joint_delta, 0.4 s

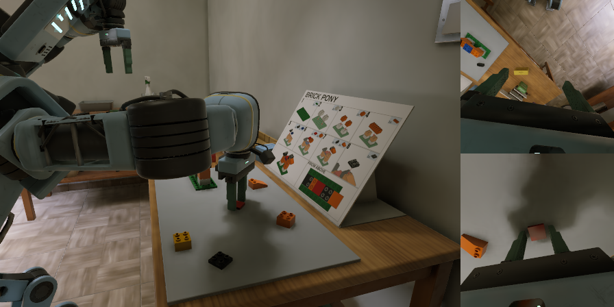R joints -17 104 51 107 97 -84 -75, 471 -453 22, -1 0 -100, -98 -22 1, 45. L joints 164 14 -85 75 -57 111 -111, 478 52 334, 0 0 -100, 0 100 0, 110. Torso joints 239. Base. Camera -32 -850 347, 73 61 -30, 64 -77 0

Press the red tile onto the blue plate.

R498500499500499504500475 B500500500
